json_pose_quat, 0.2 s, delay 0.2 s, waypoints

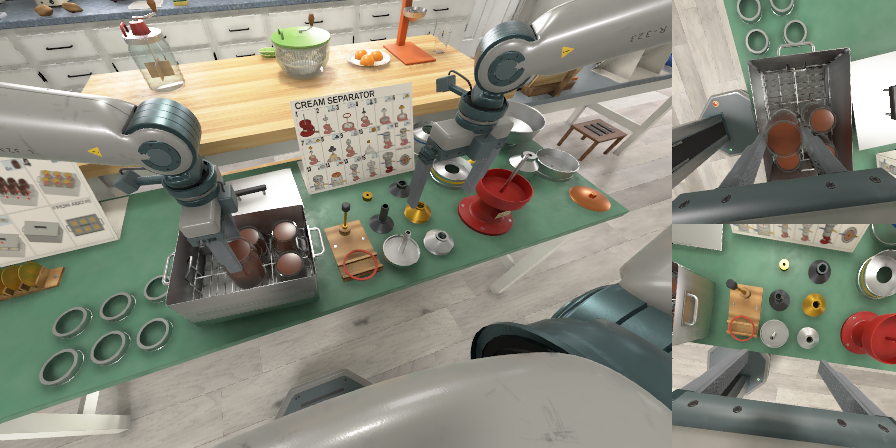R 421 -364 259, 0 0 -100, 0 -100 0, 128. L 449 84 214, 0 0 -100, 100 -7 0, 67. Base. Camera 127 -25 653, 58 -19 -79, -32 -95 0
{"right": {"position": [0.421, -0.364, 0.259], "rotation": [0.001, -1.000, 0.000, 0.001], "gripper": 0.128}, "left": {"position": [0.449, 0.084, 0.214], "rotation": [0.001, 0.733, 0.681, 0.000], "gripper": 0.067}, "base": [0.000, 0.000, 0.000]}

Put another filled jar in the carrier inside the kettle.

{"right": {"position": [0.421, -0.365, 0.260]}, "left": {"position": [0.449, 0.084, 0.167], "rotation": [-0.001, 0.732, 0.681, 0.002], "gripper": 0.056}}
